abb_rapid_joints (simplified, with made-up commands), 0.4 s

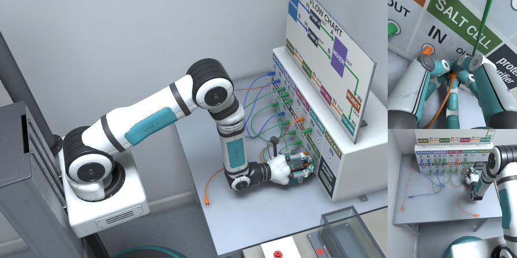R joints 2 64 113 2 -76 108, 703 -31 51, 98 -7 -19, -12 -95 -30, 6, tips 0 -11 144, 11 -4 143, 7 9 143, -6 8 142, -10 -3 143. Torso joints 715. Camera 163 -771 1170, 16 68 -72, 94 -33 -10
MoveAbsJ [2.1,64.2,112.6,1.8,-76.1,107.9], v10, fine, tool0;
g_MoveTo 5.6;
Set_thumb [0.0,-11.4,143.6];
Set_index [11.2,-3.8,143.3];
Set_middle [6.6,8.6,142.9];
Set_ring [-5.6,8.4,142.5];
Set_little [-9.9,-3.4,142.9];
Set_torso [714.5];

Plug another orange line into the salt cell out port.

MoveAbsJ [2.1,64.9,110.2,1.8,-74.4,107.8], v30, fine, tool0;
g_MoveTo 26.0;
Set_thumb [0.0,13.6,123.6];
Set_index [-22.6,7.1,111.2];
Set_middle [-14.0,-19.6,111.6];
Set_ring [14.1,-19.8,111.2];
Set_little [23.6,7.5,110.7];
